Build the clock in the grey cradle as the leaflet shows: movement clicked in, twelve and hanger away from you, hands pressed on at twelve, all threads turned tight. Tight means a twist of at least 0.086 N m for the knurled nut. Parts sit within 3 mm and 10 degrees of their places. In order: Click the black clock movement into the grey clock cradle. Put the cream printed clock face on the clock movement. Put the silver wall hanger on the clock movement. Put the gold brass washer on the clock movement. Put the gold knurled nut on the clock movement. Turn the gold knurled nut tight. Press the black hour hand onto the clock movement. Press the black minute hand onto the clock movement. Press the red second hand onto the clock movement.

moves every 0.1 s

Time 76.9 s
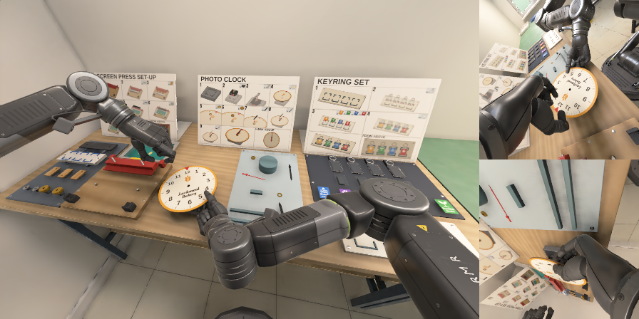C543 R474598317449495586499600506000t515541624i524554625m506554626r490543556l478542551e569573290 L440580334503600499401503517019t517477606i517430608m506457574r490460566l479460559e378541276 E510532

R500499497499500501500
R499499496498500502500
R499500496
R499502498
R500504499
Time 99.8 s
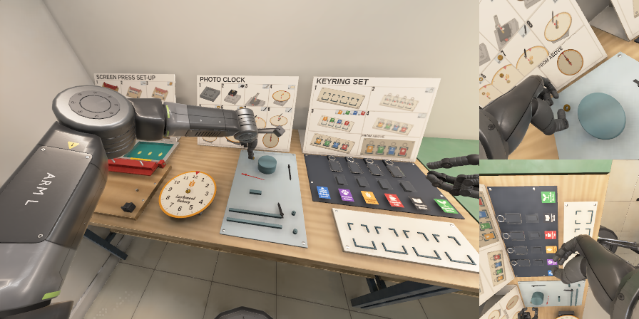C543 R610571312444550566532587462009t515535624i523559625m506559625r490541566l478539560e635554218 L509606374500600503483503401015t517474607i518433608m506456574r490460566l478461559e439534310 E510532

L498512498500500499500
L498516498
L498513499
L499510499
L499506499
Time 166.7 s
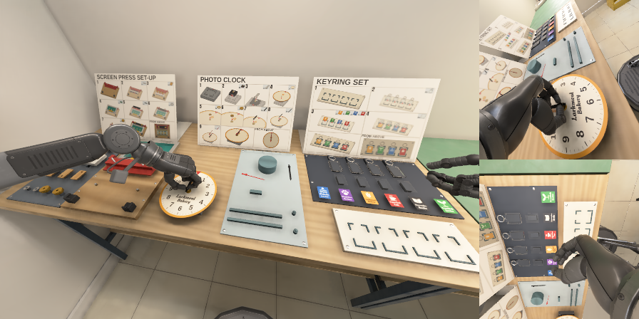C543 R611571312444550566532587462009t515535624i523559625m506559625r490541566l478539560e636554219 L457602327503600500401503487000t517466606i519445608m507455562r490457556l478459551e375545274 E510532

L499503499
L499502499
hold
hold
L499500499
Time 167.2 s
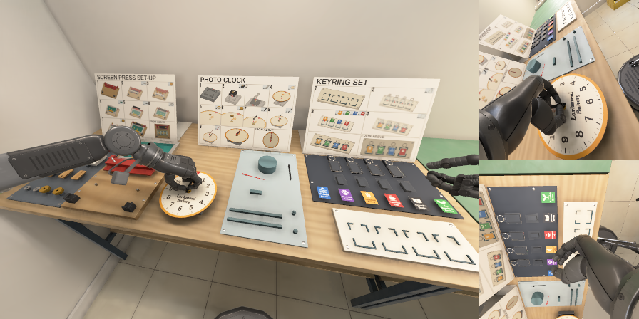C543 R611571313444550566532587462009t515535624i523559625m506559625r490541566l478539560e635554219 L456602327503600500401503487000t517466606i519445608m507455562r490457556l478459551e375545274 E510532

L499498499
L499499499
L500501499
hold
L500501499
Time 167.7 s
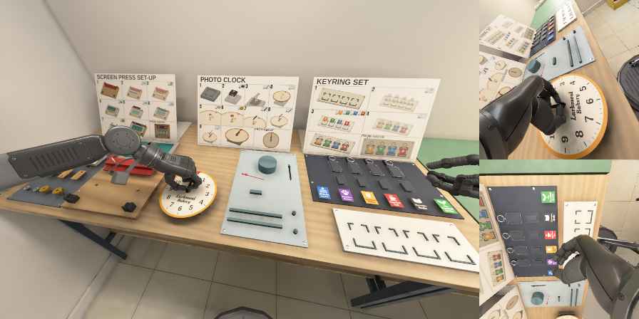C543 R611571313444550566532587462009t515535624i523559625m506559625r490541566l478539560e636554219 L457602327503600500401503487000t517466606i519445608m507455562r490457556l478459551e375545274 E510532

hold
hold
L500499499498499501500
L500496500496499501500
L500497500
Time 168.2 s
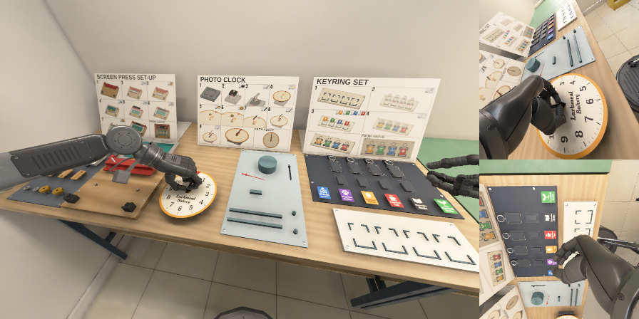C543 R611571312444550566533587462009t515535624i523559625m506559625r490541566l478539560e636554218 L456603327502600498401502486000t517466606i519445608m507455562r490457556l478459551e376545275 E510532

L500500500498500500500
L499502499
hold
hold
L500498499503498500500
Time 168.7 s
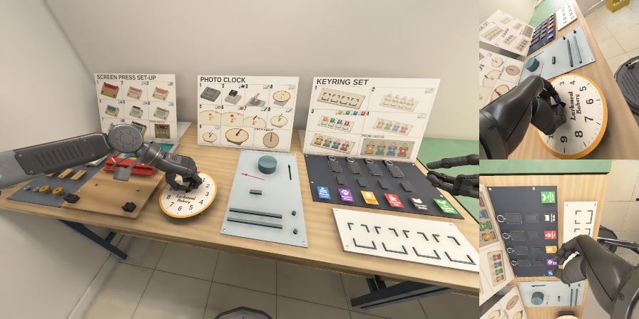C543 R611571312444550566532587462009t515535624i523559625m506559625r490541566l478539560e636554219 L456603327502600495401501486000t517466606i519445608m507455562r490457556l478459551e376545276 E510532

L500496498505496499500
L500497498
L500500498502498499500
L500501499
L500502499
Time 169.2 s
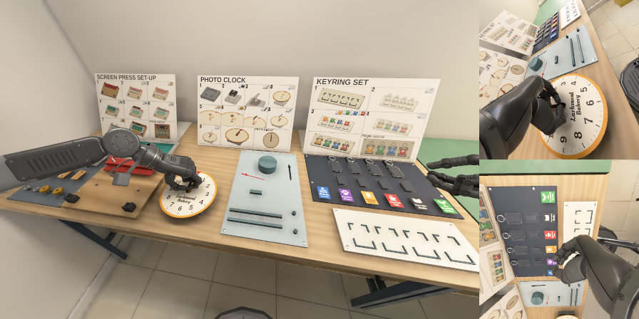C543 R611571312444550566532587462009t515535624i523559625m506559625r490541566l478539560e636554219 L457602327503600500402503482000t517466606i519445608m507455562r490457556l478459551e374545274 E510532

hold
hold
hold
L500503499
L500506499
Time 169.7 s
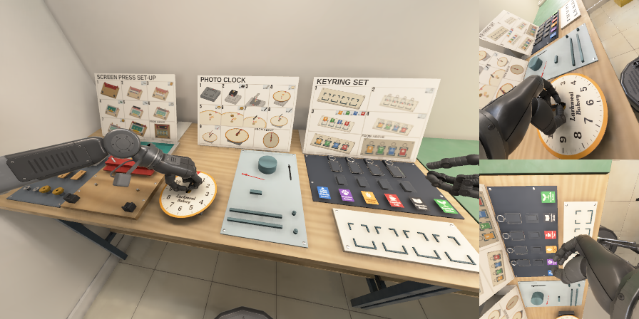C543 R611571313444550566532587462009t515535624i523559625m506559625r490541566l478539560e636554219 L457603327503600500402503482000t517466606i519445608m507455562r490457556l478459551e374546274 E510532

L500508499
L500510499
L500510499
hold
hold
L500505499t501493497i501508497
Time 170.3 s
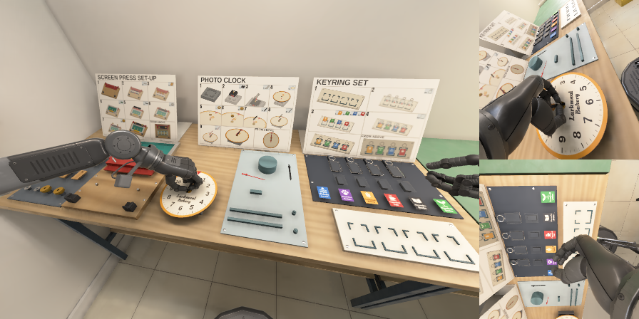C543 R611571313444550566533587462009t515535624i523559625m506559625r490541566l478539560e636554219 L457604328504600501402504481001t517466605i519445607m507455562r490457556l478459551e375546274 E510532

L500501499t501492497e501496501
L500498499
L500496499
L500496499
L500496499
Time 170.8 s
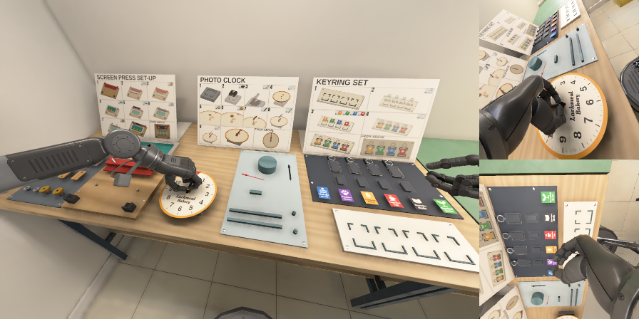C543 R611572313444550566532587462009t515535624i523559625m506559625r490541566l478539560e636554218 L456603327503600500402503482000t517466607i519445608m507455562r490457556l478459551e375545274 E510532

L500496499
hold
Lt502491495i502509495
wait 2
Lt500495497i500505497
Lt499500500i499500500
Lt500501500i500499500
Lt500502500i500498500
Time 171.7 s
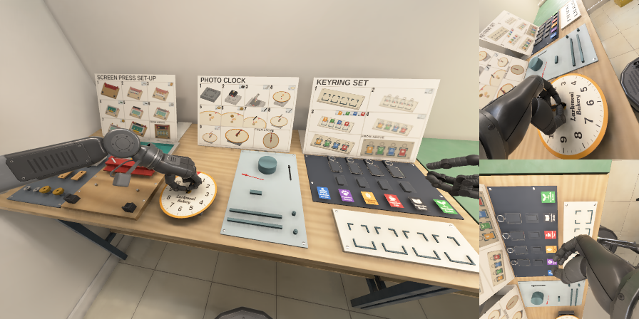C543 R611571312444550566533587462009t515535624i523559625m506559625r490541566l478539560e636554218 L457603328503600501402503482000t517466607i519446609m507455562r490457556l478459551e374545274 E510532

Lt500505500i499493499m500501503r500501502l500501502
Lt500505500i499491499m500501507r500504503l500501504
Lt500502500i499493499m500501509r500501505l500501503
Lr500501503l501501505
L500495499m499500505r500498505
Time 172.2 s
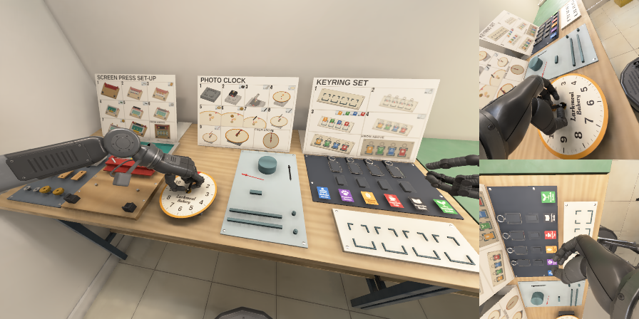C543 R611572313444550566532587462009t515535624i523559625m506559625r490541566l478539560e635554219 L457603328503600500402503482009t517470607i518436608m507456571r490459560l478460555e375545274 E510532

L500489499r500501505l501501504
L500483499r500501505
L499482499m500500501
L499485499l500500501
L499491500
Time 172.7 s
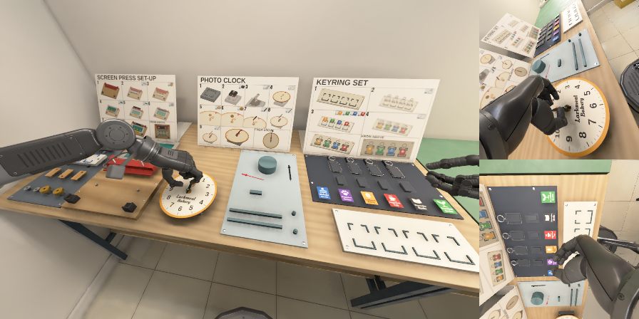C543 R611572313444550566532587462009t515535624i523559625m506559625r490541566l478539560e635554219 L457596328503600501402503482009t517470607i518436608m506457574r490460566l479461559e374544273 E510532

hold
hold
hold
B504499500
B515497500
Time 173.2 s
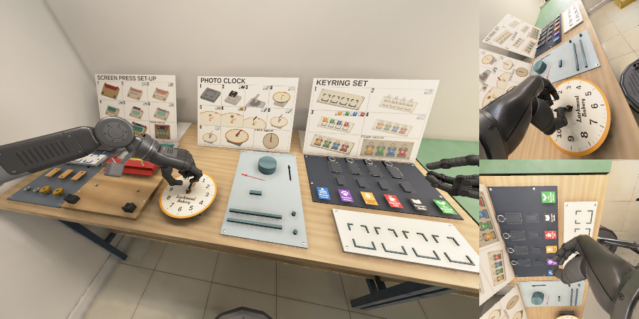C543 R611571313444550566533587462009t515535624i523559625m506559625r490541566l478539560e636554219 L457596328503600501402503482009t517470607i518436608m506457574r490460566l479461560e375544274 E510532

B527495501
B532494501
B525495501
hold
L498496494
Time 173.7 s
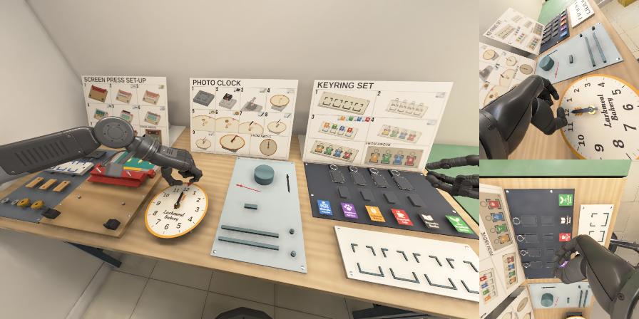C543 R610572312444550566532586461009t515535624i523559625m506559625r490541566l478539560e635554216 L456596326503600500402503482009t517470607i518436608m506457574r490460566l479461560e373543271 E510532

hold
hold
hold
hold
hold
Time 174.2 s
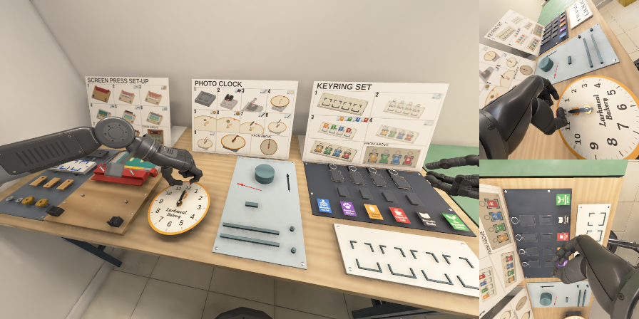C543 R611572313444550566532587462009t515535624i523559625m506559625r490541566l478539560e635554218 L456596328503600500402503482009t517470607i518436608m506457574r490460566l479461560e374544273 E510532

hold
hold
hold
hold
L513499503500503500500
